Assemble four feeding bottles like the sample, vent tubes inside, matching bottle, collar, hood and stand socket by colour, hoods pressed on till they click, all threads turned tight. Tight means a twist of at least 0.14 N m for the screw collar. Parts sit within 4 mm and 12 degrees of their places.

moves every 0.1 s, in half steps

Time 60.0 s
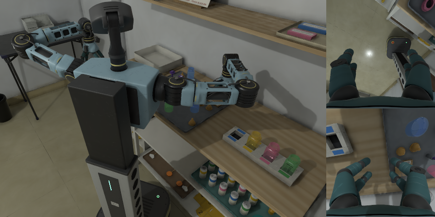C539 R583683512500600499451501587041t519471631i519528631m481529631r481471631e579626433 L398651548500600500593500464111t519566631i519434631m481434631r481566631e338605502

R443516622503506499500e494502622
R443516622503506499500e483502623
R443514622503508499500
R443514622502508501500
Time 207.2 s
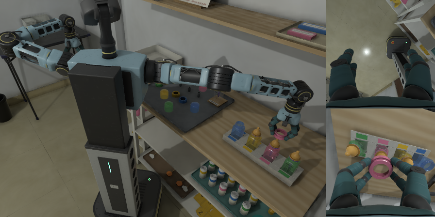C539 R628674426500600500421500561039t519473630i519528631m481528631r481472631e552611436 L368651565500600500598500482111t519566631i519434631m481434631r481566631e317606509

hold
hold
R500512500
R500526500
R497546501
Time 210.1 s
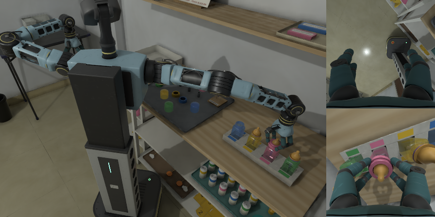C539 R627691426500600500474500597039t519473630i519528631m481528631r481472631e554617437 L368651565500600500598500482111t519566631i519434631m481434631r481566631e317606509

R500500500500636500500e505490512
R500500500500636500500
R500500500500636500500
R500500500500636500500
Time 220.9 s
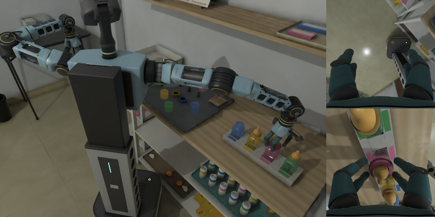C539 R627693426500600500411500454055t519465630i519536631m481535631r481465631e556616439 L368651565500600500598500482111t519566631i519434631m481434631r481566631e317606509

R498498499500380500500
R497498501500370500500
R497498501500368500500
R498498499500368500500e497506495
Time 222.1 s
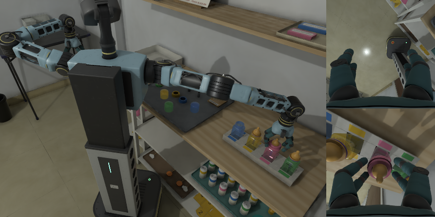C539 R628693426500600500591500458055t519465631i519536631m481535631r481465631e553620435 L368651565500600500598500482111t519566631i519434631m481434631r481566631e317606509

R498498499500368500500
R498498499500368500500
R498498499500368500500
R498498499500366500500
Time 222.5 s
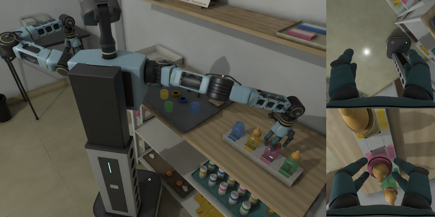C539 R627693426500600500590500543055t519465631i519536631m481535631r481465631e553622435 L368651565500600500598500482111t519566631i519434631m481434631r481566631e317606509

R499498502500376500500
R499498502500392500500
R497500501500424500500
R498500499498456499500
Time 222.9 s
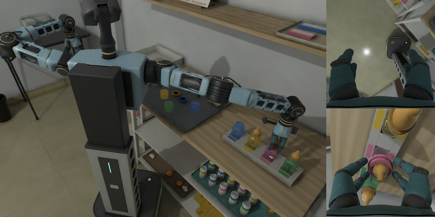C539 R628693426500600500545500589055t519465631i519536631m481535631r481465631e553623434 L368651565500600500598500482111t519566631i519434631m481434631r481566631e317606509

hold
hold
Rt500505499i500495500m500495500r500505500
Rt500505499
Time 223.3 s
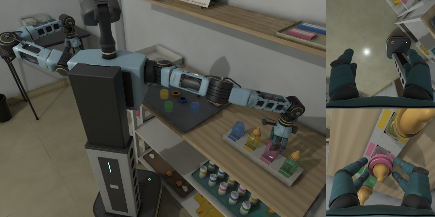C539 R628693426500600500538500593053t519466631i519535631m481535631r481465631e553623434 L368651565500600500598500482111t519566631i519434631m481434631r481566631e317606509

Rt500505500i500495500r500505500
Rt500505500i500495500m500495500r500505500
Rt500499500i500499500r500505500
Rm500496500r500505500
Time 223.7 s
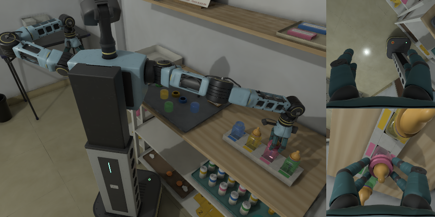C539 R627693426500600500538500593046t519469631i519532631m481529631r481471631e553623434 L368651565500600500598500482111t519566631i519434631m481434631r481566631e317606509

Rm500501500r500505500
Rt500504499i500495499m500496499r500505499
Rt500510498i500485497m500487497r500513496
Rt500516497i500477494m500478494r500521493
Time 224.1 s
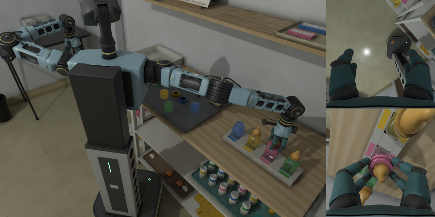C539 R628693426500600500538500593043t519471630i519530631m481527630r481474631e553623434 L368651565500600500598500482111t519566631i519434631m481434631r481566631e317606509

R498498499500516500500t500515497i500476493m500477493r500523493
R498498499500540500500
R498500499500574500500
R497500501500604500500r500521493e503490505
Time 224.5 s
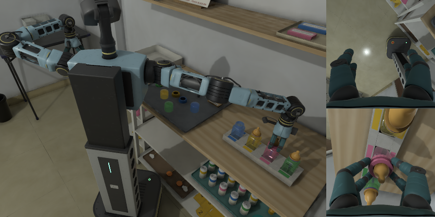C539 R627693426500600500562500579041t519472630i519529631m481527630r481475631e553623434 L368651565500600500598500482111t519566631i519434631m481434631r481566631e317606509

R497500501500624500500 Le501496498
R500500500500632500500
R500500500501636498500
R500500500501636498500
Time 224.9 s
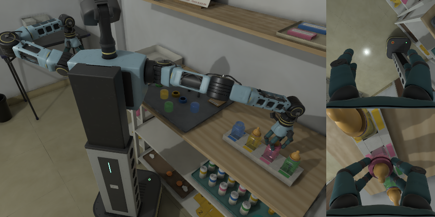C539 R627693426500600500599500513041t519472630i519529631m481526630r481475630e554621435 L368651565500600500598500482111t519566631i519434631m481434631r481566631e317606509

R500500500501638498500
R500500500500638500500
R500500500500638500500
R500500500501636498500e501486504
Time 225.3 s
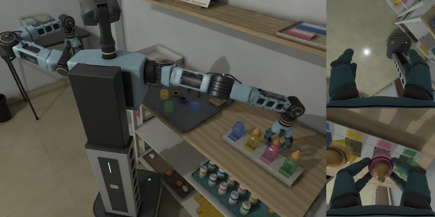C539 R627693426499600500577500436041t519472630i519529631m481526630r481475630e554621436 L368651565500600500598500482111t519566631i519434631m481434631r481566631e317606509

R500500500501636498500
R500500500501636498500
R500502500501636498500
R500500500500636500500
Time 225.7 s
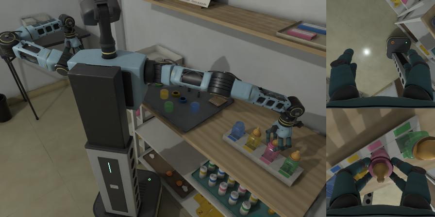C539 R627693426500600500507500400041t519472630i519529631m481526630r481475630e554619437 L368651565500600500598500482111t519566631i519434631m481434631r481566631e317606509

R500500500500636500500
R501500498500636500500
R501502498498628499500e503488511
R500500500498610499500
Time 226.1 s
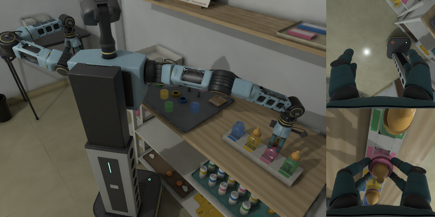C539 R627693426499600500435500424041t519472630i519529631m481526630r481475630e555618438 L368651565500600500598500482111t519566631i519434631m481434631r481566631e317606509

R500500500498580499500
R500500500501546498500
hold
R501500496r500519494
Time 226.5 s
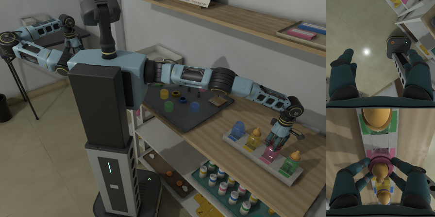C539 R627693426500600500418500443042t519471631i519529631m481526630r481476630e555616439 L368652565500600500598500482111t519566631i519434631m481434631r481566631e317606509

hold
hold
R501500496500504500500
R501500496500502500500t500511498i500483496m500484496r500514496
Rt500504499i500494499m500494499r500505499
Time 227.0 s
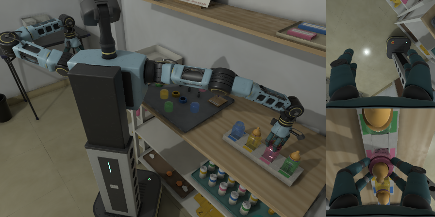C539 R627693426500600500419500442042t519471631i519530631m481527630r481476630e555616439 L368652565500600500598500482111t519566631i519434631m481434631r481566631e317606509

Rt500499500i500501500m500501500r500499500
Rt500497500i500503500m500503500r500497500
Rt500495500i500504500m500505500r500495500
Rt500493500i500506500m500508500r500488500
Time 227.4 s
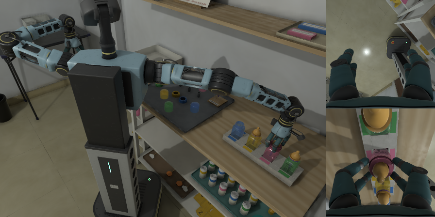C539 R627693426500600500418500443050t519467631i519534631m481531631r481472630e555616439 L368651565500600500598500482111t519566631i519434631m481434631r481566631e317606509

Rt500496500i500506500m500507500r500487500
Ri500502500m500504500r500492500
R497496501r500497500
R497478501r500501500
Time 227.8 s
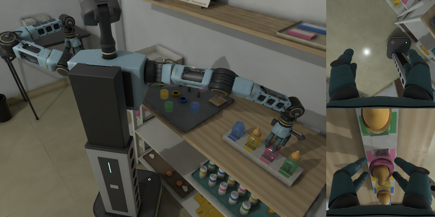C539 R628693426500600500417500444057t519464631i519537631m481536631r481463631e555617439 L368651565500600500598500482111t519566631i519434631m481434631r481566631e317606509

R498454499t500505500i500495500m500495500r500505500
R498422499500496500500
R494400504500490500500t500505500i500495500r500505500
R479398531500478500500t500503500i500495500m500496500r500505500
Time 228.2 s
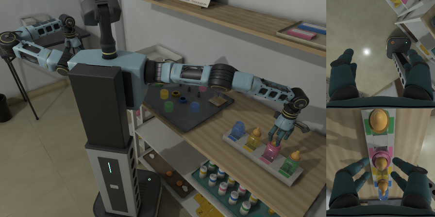C539 R627680426500600500419500441047t519469631i519532631m481532631r481468631e554611438 L368651565500600500598500482111t519566631i519434631m481434631r481566631e317606509

R464410560500466500500t500503500i500494500m500495500r500506500
R448438588500456500500t500501500i500497500m500498500r500503500e451416484
R439466604502452501500t500506499i500492498m500492499r500508499
R434488613502452501500t500500501i500501500m500501500r500500501
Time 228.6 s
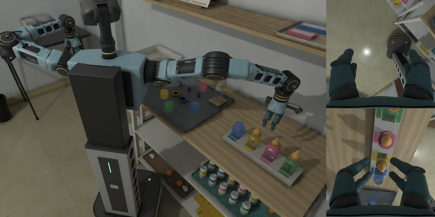C539 R619670441501600499436500423037t519473630i519526630m481526630r481474630e546597436 L368651565500600500598500482111t519566631i519434631m481434631r481566631e317606509

R433500617502452501500i500501500m500501500
R433504617502452501500t500497501i500503501m500503501r500497501
R433506617501452503500t500499500r500498500
R433506615501452503500
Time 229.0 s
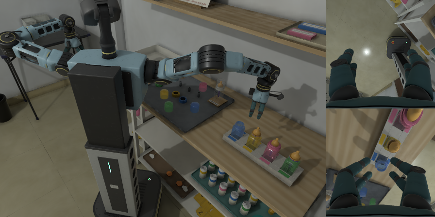C539 R608671461501600499460499408042t519471631i519529631m481529631r481471631e541591435 L368651565500600500598500482111t519566631i519434631m481434631r481566631e317606509

R433506615501452503500
R433508615504452501500
R433508615504452501500
R433508617504452501500
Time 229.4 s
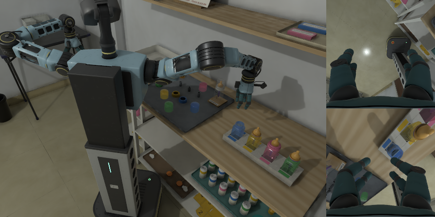C539 R597672480501600499487500401042t519471631i519529631m481529631r481471631e541588437 L368651565500600500598500482111t519566631i519434631m481434631r481566631e317606509

R433508615501450503500
R434510611501452503500
R439514602502452501500
R453518581502452501500
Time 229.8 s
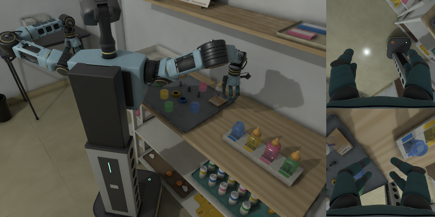C539 R587674499500600499516499401042t519471631i519529631m481529631r481471631e545589442 L368652566500600500598500482111t519566631i519434631m481434631r481566631e317606509

R465520556502454501500
R482516530502468501500
R490508511
hold
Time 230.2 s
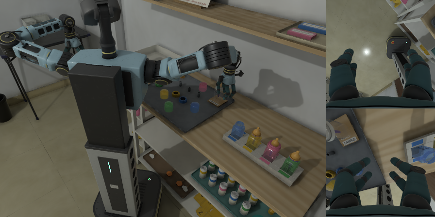C539 R584677505500600500533500406042t519471631i519529631m481529631r481471631e548591444 L368651566500600500598500482111t519566631i519434631m481434631r481566631e317606509

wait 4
R498500499
hold
hold
hold
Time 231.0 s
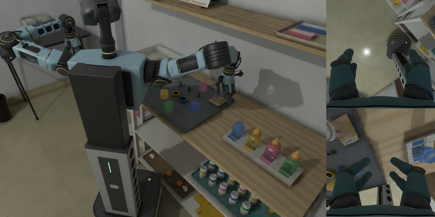C539 R583677505500600500533500406042t519471631i519529631m481529631r481471631e548591444 L368652565500600500598500482111t519566631i519434631m481434631r481566631e317606509

B501501500
B506506506
B516516515
B527527526
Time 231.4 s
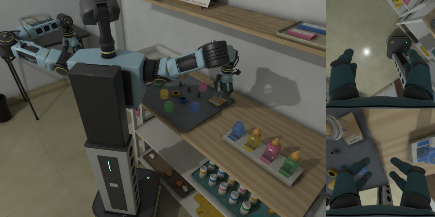C539 R580677512500600501536501407042t519471631i519529631m481529631r481471631e546591449 L363651567499600500599501484111t519566631i519434631m481434631r481566631e314606510

B535536533
R490496511 B539541537
B539541536
B534535532
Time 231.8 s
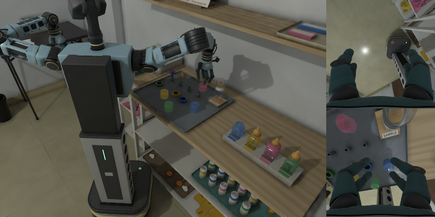C539 R559677548501600500545499411042t519471631i519529631m481529631r481471631e534591478 L337652580500600499600500495111t519566631i519434631m481434631r481566631e298606515

B526526525
B515515515
hold
hold
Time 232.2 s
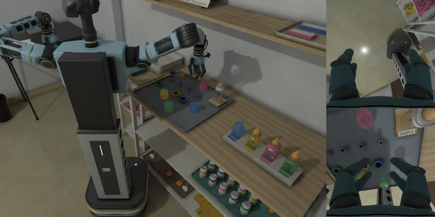C539 R552676558501600500548500413042t519471631i519529631m481529631r481471631e527591492 L329652581500600500600500498111t519566631i519434631m481434631r481566631e289606517

hold
hold
hold
hold
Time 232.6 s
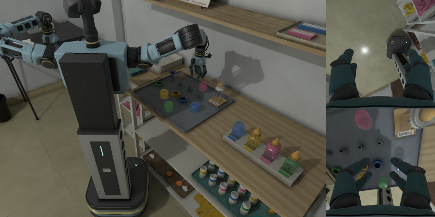C539 R553677558500600500548500413042t519471631i519529631m481529631r481471631e528591492 L330652581500600500600500498111t519566631i519434631m481434631r481566631e290606517

hold
hold
hold
R489504515500484500500
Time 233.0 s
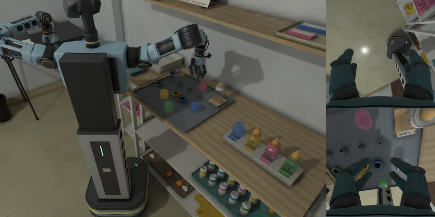C539 R553677557500600500549500413042t519471631i519529631m481529631r481471631e528591492 L330651581500600500600500498111t519566631i519434631m481434631r481566631e290606517

R475508538500468500500
R455516567500456500500
R443522591500454500500
R432526606502454501500
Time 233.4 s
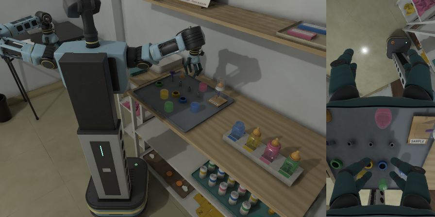C539 R545680570500600499569499427042t519471631i519529631m481529631r481471631e533595498 L330652581500600500600500498111t519566631i519434631m481434631r481566631e290606517

R427526613502454501500
R425526614502454501500
R424528616502452501500
R424528616502454501500
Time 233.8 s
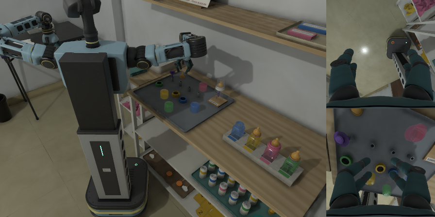C539 R533684590500600499586499450042t519471631i519529631m481529631r481471631e541612513 L330652581500600500600500498111t519566631i519434631m481434631r481566631e290606517

R427530615502454501500e494712609
R430532612502456501500
R432532606502454501500
R441532586503452499500
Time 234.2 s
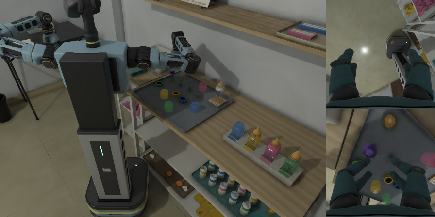C539 R521690609499600499597501474042t519471631i519529631m481529631r481471631e537644532 L330651581500600500600500498111t519566631i519434631m481434631r481566631e290606517

R456528559503454497500
R476518530503468497500
R490508511
hold
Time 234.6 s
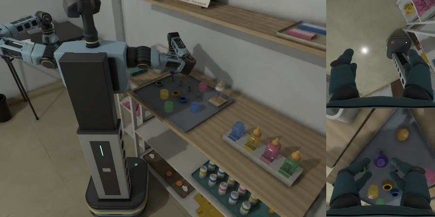C539 R517693615500600500600500491042t519471631i519529631m481529631r481471631e532650540 L330652581500600500600500498111t519566631i519434631m481434631r481566631e290606517

hold
hold
R501514498
R503530497
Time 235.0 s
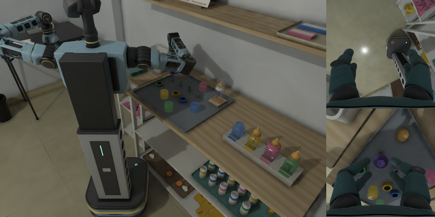C539 R517695615500600500600500491042t519471631i519529631m481529631r481471631e532650540 L330652581500600500600500498111t519566631i519434631m481434631r481566631e290606517

R503544497
R501544496
R501534498
R499520497
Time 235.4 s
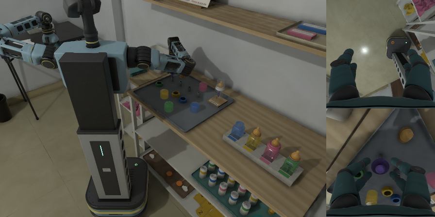C539 R517702615500600500600500491042t519471631i519529631m481529631r481471631e532652539 L330651581500600500600500498111t519566631i519434631m481434631r481566631e290606517

hold
R499502497
hold
Rt500505500i500495500m500495500r500505500
hold
